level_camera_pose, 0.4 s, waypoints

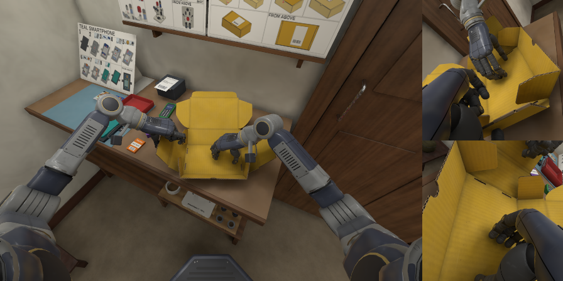R 57 568 381, 0 100 1, -95 0 32, 57, tips 15 11 125, 21 82 125, 4 83 125, -13 83 122, -27 85 109. L -138 503 394, 23 97 2, -97 24 -6, 29, tips 16 -16 107, 16 -77 107, 6 -44 75, -10 -40 67, -21 -39 60. Base. Head 0 50. Camera 586, 0 77 64, 100 0 0
R514642345500600501405500532057t500500500i500500500m500500500r500500500l500500500 L466626348523597502403524494029t500500500i500500500m500500500r500500500l500500500 B500500500 E500500

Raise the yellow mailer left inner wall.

R514646345500600500406500533042t499506500i500501500m500501501 L481621349524597502403524493029t500499500r500499500l501500499
